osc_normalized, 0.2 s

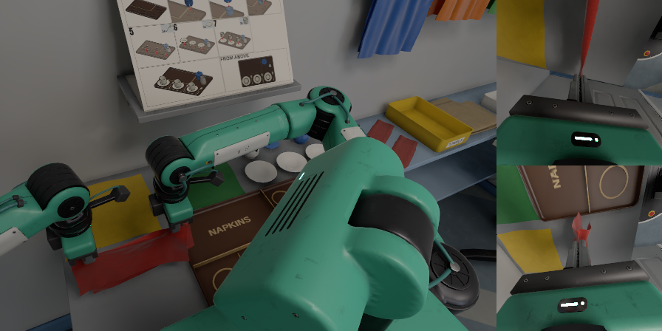R 458 52 169, 10 0 -99, -99 0 -10, 2. L 455 234 169, 11 0 -99, -99 0 -11, 2. Base. Camera -21 170 774, 64 -40 -65, -47 -88 8

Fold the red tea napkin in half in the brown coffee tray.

[0.000, 0.000, 0.000, 0.000, 0.000, 0.000, 1.00, 0.000, 0.000, 0.000, 0.000, 0.000, 0.000, 1.00, 0.000, 0.000, 0.000]
